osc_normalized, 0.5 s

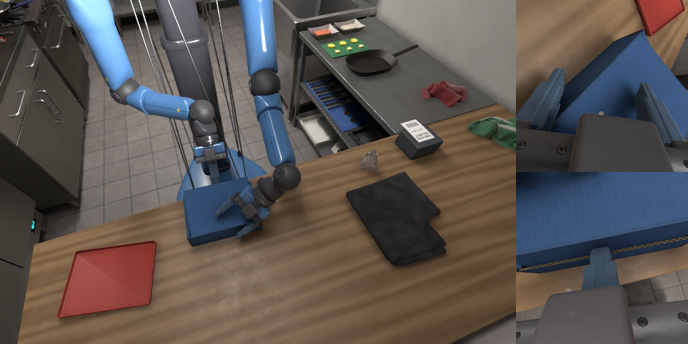R 423 -45 861, 66 -8 -75, -12 -99 0, 0. L 572 -45 851, 3 -79 -62, -71 -45 54, 80. Base. Camera 920 -63 1553, -57 18 -80, 34 94 -3

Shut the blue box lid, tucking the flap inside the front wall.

[0.043, -0.089, 0.253, 0.034, 0.379, 0.001, 1.00, -0.001, 0.000, -0.005, -0.004, -0.088, 0.000, -0.70, 0.000, 0.000, 0.000]
